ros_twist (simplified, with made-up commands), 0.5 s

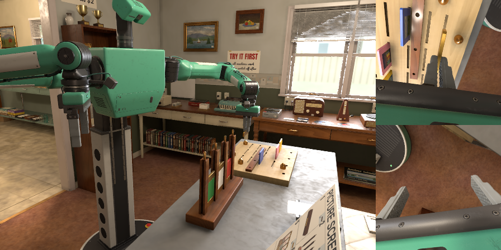R 437 -410 320, 0 0 -100, 82 -58 0, 110. L 462 424 180, 0 0 -100, -96 -28 0, 5. Base. Camera 1106 -704 527, -66 71 -25, 73 68 1

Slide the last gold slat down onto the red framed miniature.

right_twist: {linear: {x: 0.000, y: 0.000, z: 0.000}, angular: {x: 0.00, y: 0.00, z: 0.00}}
right_gripper: {position: 0.110}
left_twist: {linear: {x: 0.067, y: -0.194, z: 0.116}, angular: {x: 0.00, y: 0.00, z: 0.01}}
left_gripper: {position: 0.000}
cmd_vel: {linear: {x: 0.000, y: 0.000}, angular: {z: 0.000}}
